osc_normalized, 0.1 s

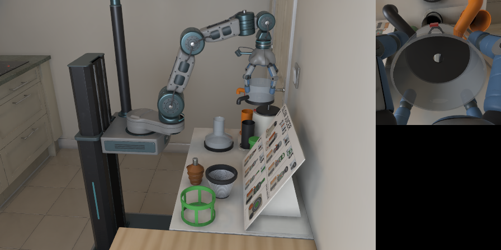R 580 -15 285, -1 0 -100, 78 63 0, 116, tips 0 -67 157, 68 0 158, 0 68 158, -68 0 158. Base. Camera 460 -1446 761, -12 90 -42, 99 12 -2

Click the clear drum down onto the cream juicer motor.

[0.074, 0.082, -0.012, 0.000, 0.000, 0.000, -0.27, 0.000, 0.000, 0.000, 0.000, 0.000, 0.000, 0.000, 0.000, 0.000, 0.000, 0.000, 0.000, 0.000, 0.000, 0.000]
